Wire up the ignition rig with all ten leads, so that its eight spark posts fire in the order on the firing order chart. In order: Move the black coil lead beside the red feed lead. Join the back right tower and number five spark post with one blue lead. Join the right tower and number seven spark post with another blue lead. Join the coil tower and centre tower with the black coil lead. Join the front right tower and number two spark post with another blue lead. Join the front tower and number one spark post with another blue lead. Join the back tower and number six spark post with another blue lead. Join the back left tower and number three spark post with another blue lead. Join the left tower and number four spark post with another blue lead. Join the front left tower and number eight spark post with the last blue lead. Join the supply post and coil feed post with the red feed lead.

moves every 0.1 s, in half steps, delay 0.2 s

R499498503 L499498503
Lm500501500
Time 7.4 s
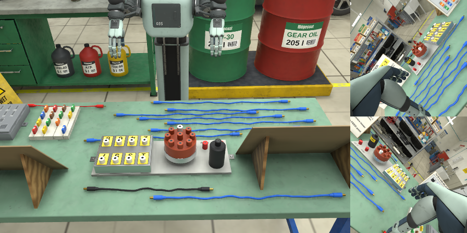C539 R439642536500600500494500400081t513490603i518589604m503590605r489590602e409577621 L534646538500600500507500600081t513510603i518411604m503411605r489410602e574582619

Li498500500m500516499r500509501
Li496500500m500537488r500536496
Li496500500m501548468r502554473
Li497500500m502537463r502545457
Lm502517472r502522461
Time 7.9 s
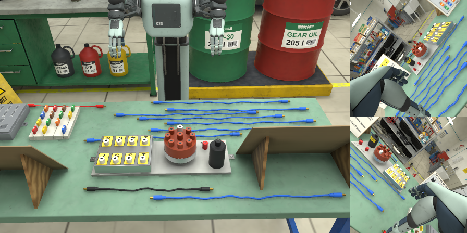C539 R439642536500600500494500400081t513490603i518589604m503590605r489590602e409577621 L534646538500600500507500600069t513510603i514411604m504446594r489445598e574582619

Lm501504487
Lm500501494r500501493
Lm500500496r500500496
Rm500499500
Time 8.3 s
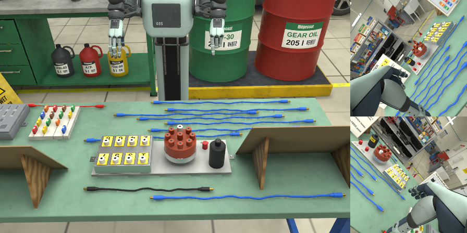C539 R439642536500600500494500400081t513490603i518589604m503590605r489590602e409577621 L534646538500600500507500600061t513510603i513411604m505463566r491467559e574582619

Ri498500500m500484499r500491501 Lr500499498
Ri496500500m500463488r500464495
Ri496500500m501452468r502446473
Ri497500500m502463463r502455456
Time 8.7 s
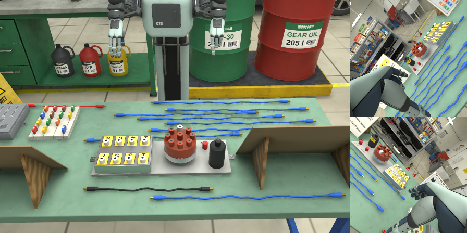C539 R439642536500600500494500400079t513490603i516589604m503573604r489578603e409577621 L534646538500600500507500600061t513511603i513411604m505463563r491466556e574582619

Rm502483472r502479460
Rr501496477
Rm500498494
Rm500500496r500500497
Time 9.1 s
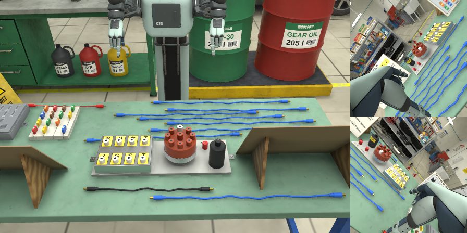C539 R439642536500600500494500400061t513490603i513589604m505537568r491534560e409577621 L534646538500600500507500600061t513511603i513411604m505463563r491466556e574582619

B502500500
B507501501
B515503501
B523504502
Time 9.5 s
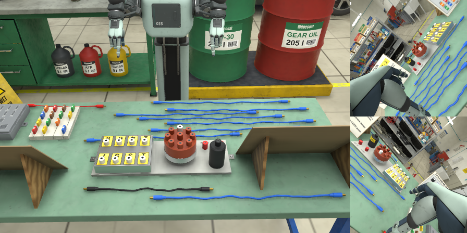C539 R440641535500600500494500400061t513489603i513589604m505537563r491534556e409577620 L534645537500600500507500600061t513511603i513411604m505463563r491466556e574582617

B530505503
B535506503
B541507503
B546507504
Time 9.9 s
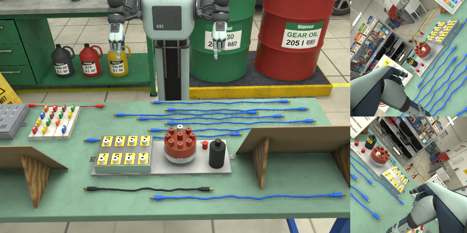C539 R441642524500600500495500400061t513489603i513589604m505537563r491534556e411577611 L536646527500600500506500600061t513511603i513411604m505463563r491466556e575582609

R499498503 B550508505
B553509505
B555509505
B557509505
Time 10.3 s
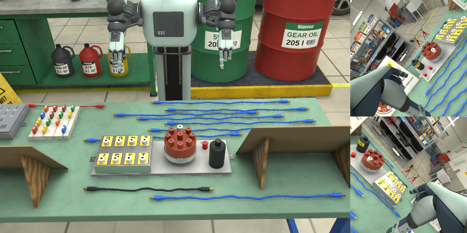C539 R446642500500600500496500400061t513489603i513589604m505537563r491534556e414577584 L540645504500600500505500600061t513511603i513411604m505463563r491466556e579582585

B557509505
B556509505
B553509505
B550508504
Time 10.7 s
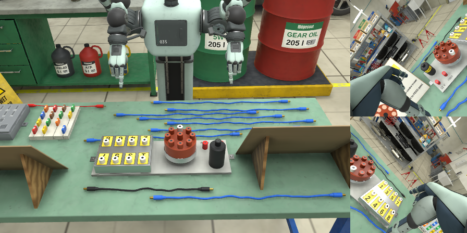C539 R451642474500600500498500400061t513489603i513589604m505537563r491534556e418577558 L545646480500600500503500600061t513511603i513411604m505463563r491466556e583582562

B547508504
B543507504
B537506504
B531505503
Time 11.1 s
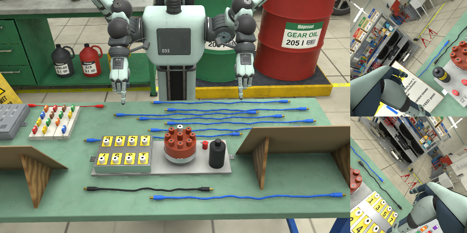C539 R455642456500600500499500400061t513489603i513589604m505537563r491534556e420577542 L549646462500600500502500600061t513511603i513411604m505463563r491466556e585582547

B524504502
B516503501
B509501501
hold
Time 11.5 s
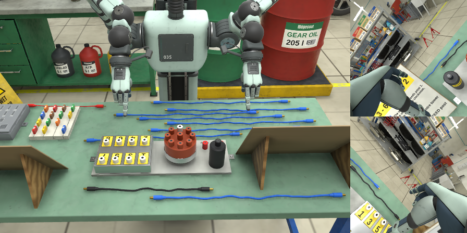C539 R458642442500600501500501400061t513489603i513589604m505537563r491534556e422577527 L552646450500600500501500600061t513511603i513411604m505463563r491466556e588582534

hold
hold
hold
hold
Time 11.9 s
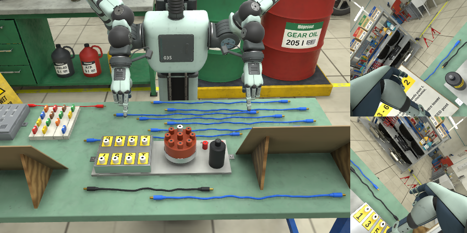C539 R458642442500600500500500400061t513489603i513589604m505537563r491534556e423577525 L552645449500600500501500600061t513511603i513411604m505463563r491466556e588582532

R492510496t500503501i500497501 L489494509t500497501i500503501
R483522492499500503500t500506501i500494501 L477490523t500494501i500506501
R470542487499500506500t500509501i500491501 L462496523t500491501i500509501
R460558479499500506500t500511501i500490501 L454512511502500499500t500489501i500510501
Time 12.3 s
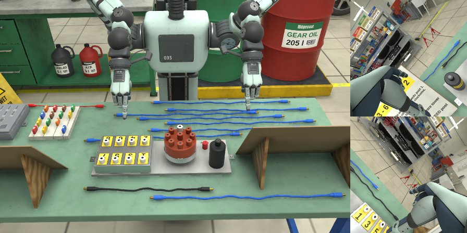C539 R457643440500600500500500400059t513491604i513587604m505537563r491534556e423577524 L551645450500600500501500600059t513509604i513413604m505463563r491466556e588581532

R452568472500500507500t500511500i500490500 L456540484504500499500t500489500i500510500
R450572468500500507500t500511500i500489500 L460564457506500501500t500489500i500511500
R450574468500500507500t500510500i500489500 L465578444507500500500t500490500i500511500
R451572470500500507500t500511500i500489500 L468582442507500500500t500489500i500511500
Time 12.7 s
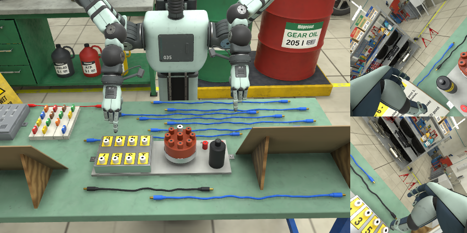C539 R448656435495600500500500400040t513503605i513575605m505537563r491534556e421581518 L542650450501600502501498600040t513497605i513425605m505463563r491466556e582580528

R451570473498502508500t500510500i500489500 L467582443506500501500t500490500i500511500
R451570473498502508500t500509500i500495500 L467582443504500502500t500491500i500505500
R452570472498500508500t500507500i500495500 L468582442503502501500t500493500i500505500
R451572470501500509500t501508498i501489497m500500499r500500499 L467584440504502499500t501492498i501511497m500500499r500500499
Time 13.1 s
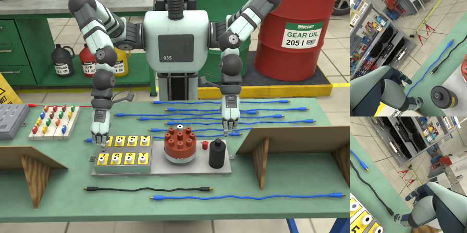C539 R437673428489599500499500400021t513515605i513561605m505537563r491534556e419589510 L534669436500600508501492600021t513485605i513439605m505463563r491466556e572586512

R451572470500500507500t500499500i500499500r501500500 L467584440506500501500t500501500i500501500m500500499
R454570471498500508500t500502500i500498500r501500500 L470582443506500501500t500498500i500502500
R461568478498500508500t501516495i501487496m500500498r500500499 L475578452504500499500t501484495i501513496m500500499r500500499
R473562484t499500500i499501500m500500501r499500500 L480572463t499500500i499499500m500500501r500500501
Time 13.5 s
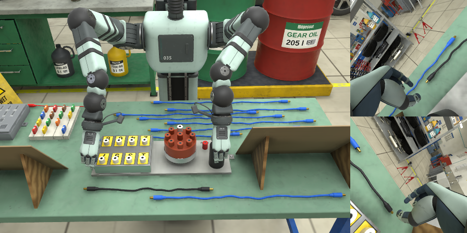C539 R424691420482598501498501400014t513520604i513557605m505537562r492534555e418602500 L526690422500599513502487599014t513480604i513443605m505463562r491466555e558603494

R483548492499500503500m500500501 L487556477500500500500m500500501r500500501
R492530498t499491502r500500501 L494536492t499509502
R498512501 L500516500
hold
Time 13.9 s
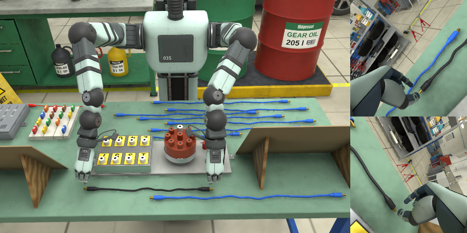C539 R420701417479598501499501400010t512523604i513555605m505537562r491534555e418609497 L523702416501599514502486599010t512477604i513445605m505463562r491466556e552613489

R502498503
L501498502
R503500501 L500500500
R507508500 L493510500
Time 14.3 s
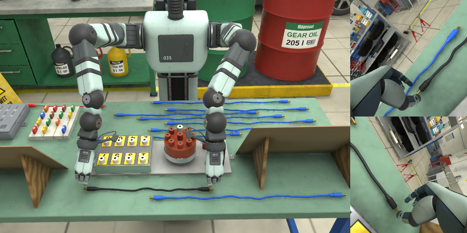C539 R420702418479598501499500400014t512521604i513557605m505537562r492534556e418610496 L523703416501599514502486599013t512479604i513443605m505463563r491466556e551615488

R512518499 L488520501501500502500
R513526498 L486526500
R513528498e506530487 L487528499
R508524502 L491524501
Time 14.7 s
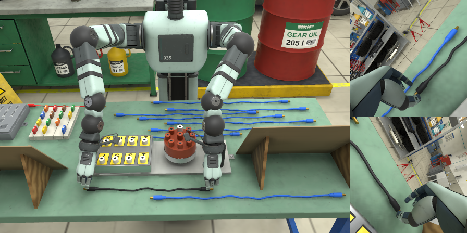C539 R421705417479598501499501400014t512521604i513557605m505537562r492534556e419612495 L521706415500599515502485599013t512479604i513443605m505463563r491466556e550617488

R502518503 L497520502
R502514503 L501514502
R502510503498500501500 L502512503
R501504502
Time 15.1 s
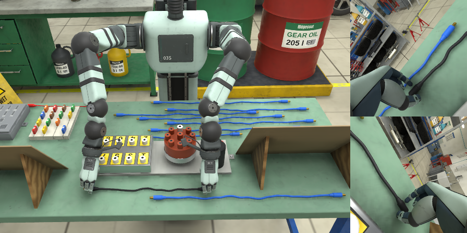C539 R422711417479598501498501400014t512521604i513557605m505537562r492534556e420617493 L519712415500599515502485599013t512479604i513443605m505463563r491466556e547622486

hold
L501502502
hold
Ri500501501 Li500498501
R501500502 L502500503
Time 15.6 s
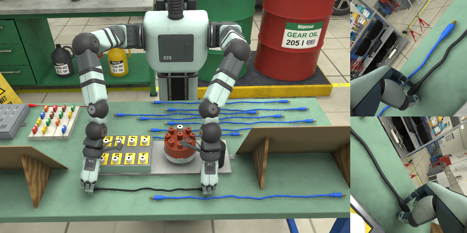C539 R422711417479598500498500400014t512521604i513557605m505537562r492534556e420617493 L519712415500599514502486599013t512479604i513443605m505463563r491466556e547622486

R499498503t501500501 L502498503
Ri500502500
hold
Rt500503500i500497500 Lt500499500i499501500
Rt500506500i500495500 Lt500496500i500505500
R501500502t500507500i500494500
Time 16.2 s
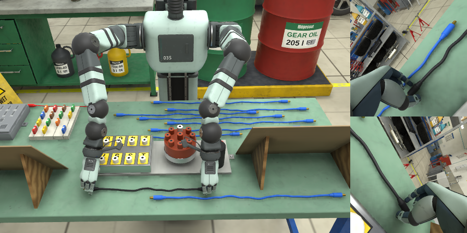C539 R422711417479598500498500400015t513521605i513558605m505537562r492534556e420617493 L520712415500599514502486599013t512479604i513443605m505463563r491466556e547622486

Rt500507500i500494500 Lt500496500i500506500
Rt500507499i500494500 Lt500496500i500506500
Rt501507499i501494500 Li501506500
Rt501507498i501494498 Lt500496500
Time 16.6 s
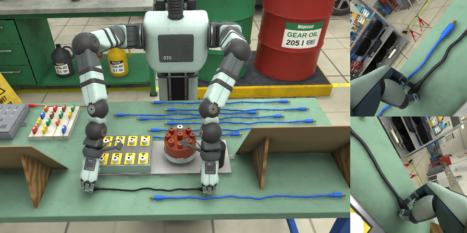C539 R422711417479598500498500400007t512526605i513553606m505537562r492534556e420617493 L520712415500599514502486599008t513476604i513448606m505463563r491466556e547622486

Rt502515495i503486494m500500498r500500498 Lt500496499i501506498r500500499
Rt503522491i504479490m500500497 Lt501487496i502514494m500500497r500500498
Rt503523490i504477489r500500497 Lt502479492i504521490
Rt503523490m500500497 Lt503478491i504521490r500500497
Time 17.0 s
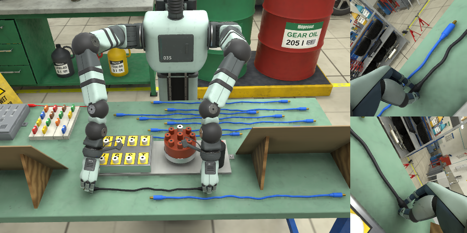C539 R422711417479598500498500400003t512528605i514550606m505537562r492534555e420617493 L520712415500599514502486599004t513474605i513451606m505463562r491466555e547622486

Rm500500497r500500498 Lt503477491i504521490m500500497
Rr500500498 Lr500500498
Lm500500497r500500498
Rm500500497r500500498 Lm500500497r500500498
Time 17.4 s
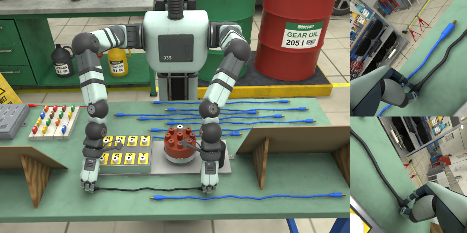C539 R422711417479598500498500400002t512529604i514550605m505537558r492534552e420617493 L520712415500599514502486599003t513473604i514452605m505463559r491466552e547622486

hold
Rr500500498 Lm500500498r500499498
Rm500500498r500501498 L501498504m500500498r500499498
hold
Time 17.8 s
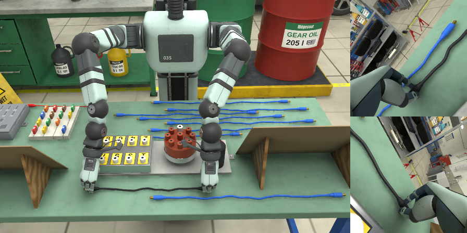C539 R422711417479598500498500400002t512529604i514550605m505537555r492534550e420617493 L520712415500599514502486599003t513473604i514452605m505463556r491466550e547622486

hold
Rm500501499r500501499 Lm500499498r500499498
hold
hold
Lt502488496i502511496m500500501
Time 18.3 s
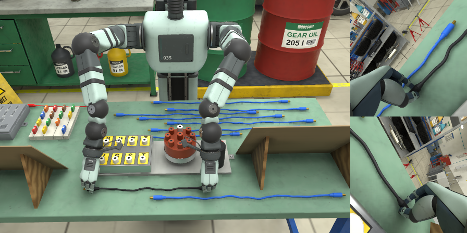C539 R422711417479598500498500400002t512529604i514550605m506538553r492535548e420617493 L520712415500599514502486599003t513473604i514452605m506462553r491464547e548622486

Lt500501500i500501500r500501501
Li500499500m500501501
hold
Lt500500499i500499500
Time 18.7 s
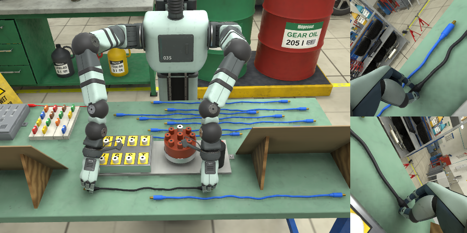C539 R422711417479598500498500400003t512529604i514550605m506538553r492536548e420617493 L520712415500599514502486599005t512474604i514451606m506462553r491465547e548622486

Lt500501500
Lt500504500i499496500
Li499496499
Rt504522491r500501499 Lt500502500m500500501r500500501
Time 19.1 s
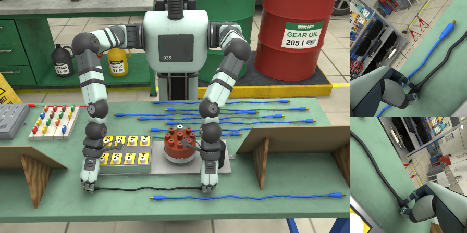C539 R422711417479598500498500400003t512529604i514550605m506538553r492536548e420617493 L520712415500599514502486599007t512476604i514450606m506463554r491465548e548622486

L502498503t501499500i500498500m500500503r500501504
L502500503r500501505
L501502502i500499500m500502504r500501505
Lt500498500i500501500m500500507r500500505
